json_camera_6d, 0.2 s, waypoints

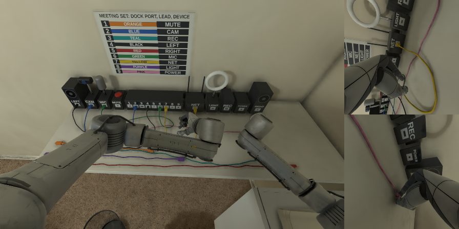R 451 79 768, 64 53 55, 4 -74 68, 0, tips 17 40 135, 17 62 136, 7 47 74, -11 43 65. L 39 72 733, -63 43 65, -19 72 -67, 8, tips 16 -33 134, 17 -68 136, 7 -47 80, -11 -44 71. Base. Head 0 47. Camera 632, 0 -68 -73
{"right": {"position": [0.451, 0.079, 0.768], "rotation": [-0.765, 0.416, 0.493, 0.036, -0.735, 0.677], "gripper": 0.000, "thumb": [0.017, 0.040, 0.135], "index": [0.017, 0.062, 0.136], "middle": [0.007, 0.047, 0.074], "ring": [-0.011, 0.043, 0.065]}, "left": {"position": [0.039, 0.072, 0.733], "rotation": [0.754, 0.539, 0.374, -0.186, 0.722, -0.666], "gripper": 0.008, "thumb": [0.016, -0.033, 0.134], "index": [0.017, -0.068, 0.136], "middle": [0.007, -0.047, 0.080], "ring": [-0.011, -0.044, 0.071]}, "base": [0.000, 0.000, 0.000], "head": [-0.001, 0.819]}

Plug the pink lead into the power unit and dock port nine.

{"right": {"position": [0.456, 0.080, 0.763], "rotation": [-0.766, 0.414, 0.492, 0.040, -0.732, 0.680], "gripper": 0.000, "thumb": [0.018, 0.054, 0.130], "index": [0.020, 0.046, 0.131], "middle": [0.007, 0.047, 0.071], "ring": [-0.011, 0.044, 0.062]}, "left": {"position": [0.039, 0.071, 0.734], "rotation": [0.755, 0.539, 0.374, -0.186, 0.722, -0.667], "gripper": 0.008, "thumb": [0.015, -0.033, 0.134], "index": [0.016, -0.068, 0.136], "middle": [0.007, -0.047, 0.080], "ring": [-0.011, -0.044, 0.071]}, "base": [0.000, 0.000, 0.000], "head": [-0.002, 0.819]}
